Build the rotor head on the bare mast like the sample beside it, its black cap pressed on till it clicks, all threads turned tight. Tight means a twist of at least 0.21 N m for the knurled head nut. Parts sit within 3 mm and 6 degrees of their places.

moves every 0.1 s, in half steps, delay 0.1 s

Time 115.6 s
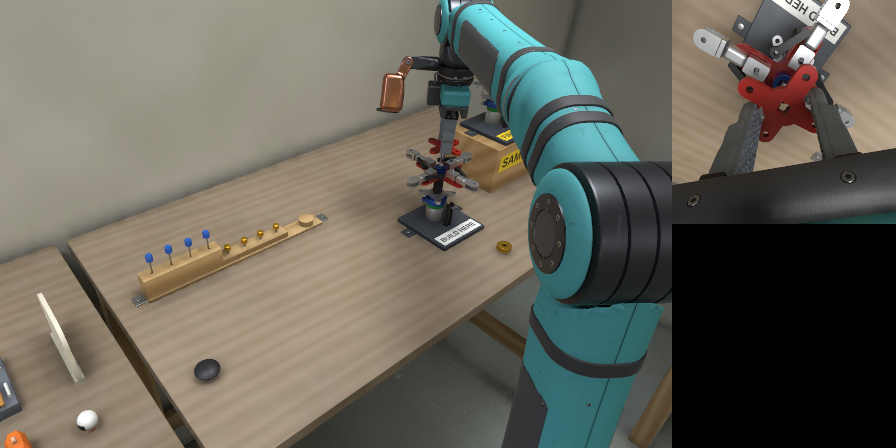C535 R554614479500600500491500400041

hold
R499508498
R499520498
R499530498
R499536498
R499534498
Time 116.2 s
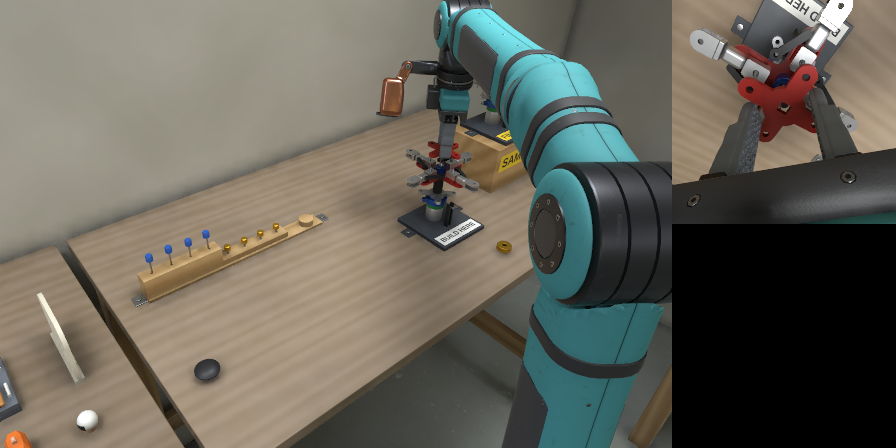C535 R554617479500600500491500400041

R498532496
R498526496
R498518496
R501510497
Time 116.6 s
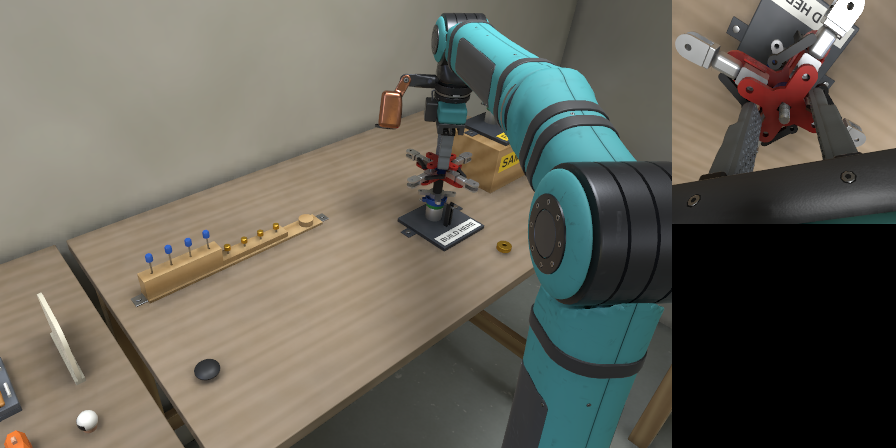C535 R554623479500600500491500400041

hold
hold
hold
hold
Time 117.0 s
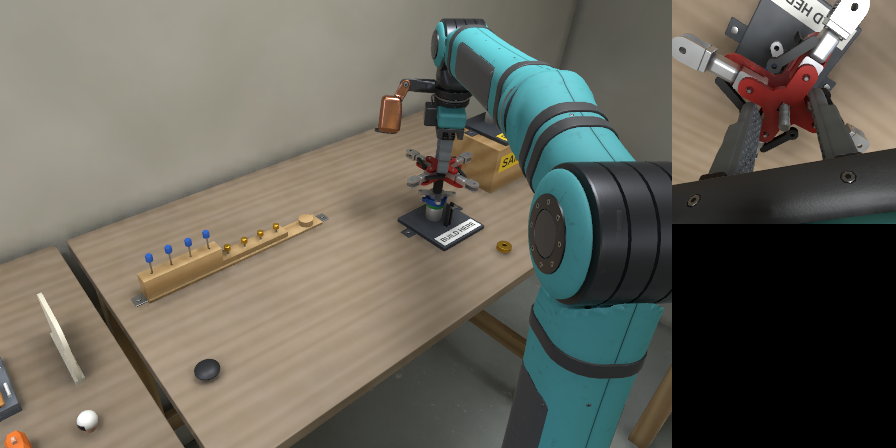C535 R554624479500600500491500400041

R499496498500500500511
hold
hold
hold
R500498496
